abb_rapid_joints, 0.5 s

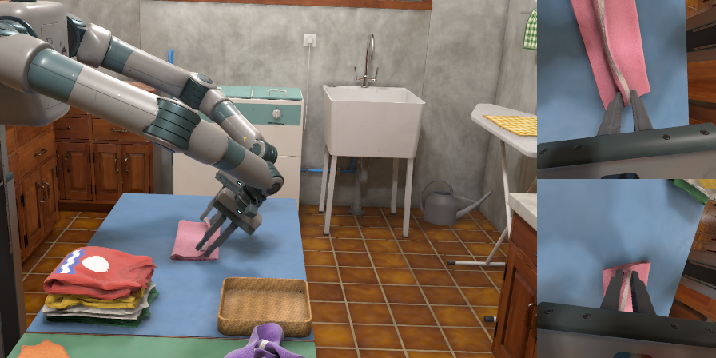R joints 73 14 -112 61 -62 84 -46, 523 -94 808, -62 4 -79, -79 2 62, 18. L joints 66 21 -97 67 -75 90 -45, 507 123 808, -61 -6 -79, -79 2 61, 18. Torso joints 810. Base. Camera 689 -1603 1476, 0 96 -30, 100 1 3
T_ROB_R: MoveAbsJ [73.0,13.7,-112.3,61.0,-62.3,83.9,-46.4], vmax, fine, tool0;
T_ROB_R: g_MoveTo 17.7;
T_ROB_L: MoveAbsJ [65.8,20.6,-97.1,67.3,-75.0,90.2,-44.9], vmax, fine, tool0;
T_ROB_L: g_MoveTo 18.1;
Set_torso [809.8];
Set_base [0.0,0.0,0.0];

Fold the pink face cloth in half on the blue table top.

T_ROB_R: MoveAbsJ [72.9,11.3,-111.6,54.3,-61.6,86.9,-50.0], vmax, fine, tool0;
T_ROB_L: MoveAbsJ [66.6,18.5,-96.7,61.7,-74.5,92.3,-48.3], vmax, fine, tool0;
